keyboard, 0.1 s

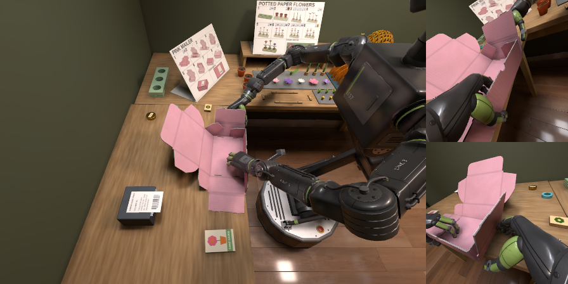R 127 703 690, 3 67 -74, -100 0 -4, 80, tips 15 0 124, 21 94 126, 4 95 125, -12 95 122, -27 94 108. L 141 742 472, 2 98 19, 65 14 -75, 57, tips 16 -16 125, 21 -85 126, 5 -93 124, -12 -89 121, -27 -87 109. Base. Camera 1533, 2 77 63, 100 -2 0

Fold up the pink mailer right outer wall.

R> a2 x1 index -1 -1 0 L> x15 thumb -1 2 -1 index 0 1 0 little 0 1 0
